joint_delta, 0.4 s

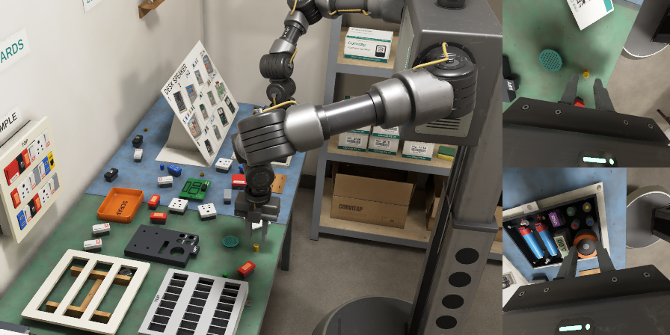R joints 80 31 -122 101 -55 -15 71, 451 -247 52, 0 0 -100, -100 7 -1, 33. L joints 81 25 -122 99 -56 -13 69, 456 208 56, -1 0 -100, -100 7 1, 29. Torso joints 883. Base. Camera 311 1331 1045, 12 -82 -56, -99 -15 2

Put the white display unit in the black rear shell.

R478493498466517501476500 L499497500492500506497500 B500500500
